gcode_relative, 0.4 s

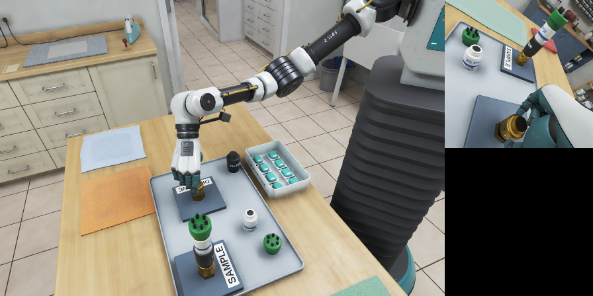R 548 -488 73, 0 0 -100, 88 48 0, 26, tips 15 18 124, 15 75 126, 6 44 74, -10 40 66, -21 39 59. Base. Camera 970 -123 656, -65 -42 -64, -51 86 -5

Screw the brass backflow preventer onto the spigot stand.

G91 G1 X0.3 Y0.4 Z0.1 A0.1 B0.0 C1.9 S26.5
